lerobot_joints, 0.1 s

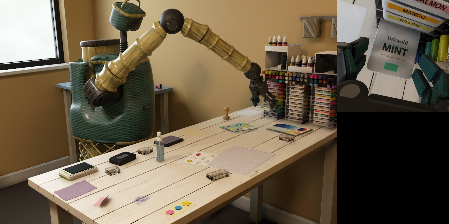R joints 136 -15 40 85 12 -28 -56, 710 380 87, 8 55 -83, 99 -14 0, 91. Torso joints 412. Base. Camera 1506 -1471 542, -60 76 -24, 79 61 -3
{"j1.pos": 136.0, "j2.pos": -15.0, "j3.pos": 40.3, "j4.pos": 85.2, "j5.pos": 12.3, "j6.pos": -27.9, "j7.pos": -56.4, "grip.pos": 81, "t1.pos": 412.0, "forward.pos": 0.0, "left.pos": 0.0, "turn_left.pos": 0.0}

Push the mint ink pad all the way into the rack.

{"j1.pos": 136.5, "j2.pos": -11.7, "j3.pos": 40.2, "j4.pos": 89.5, "j5.pos": 11.5, "j6.pos": -26.3, "j7.pos": -57.8, "grip.pos": 81, "t1.pos": 412.0, "forward.pos": 0.0, "left.pos": 0.0, "turn_left.pos": 0.0}
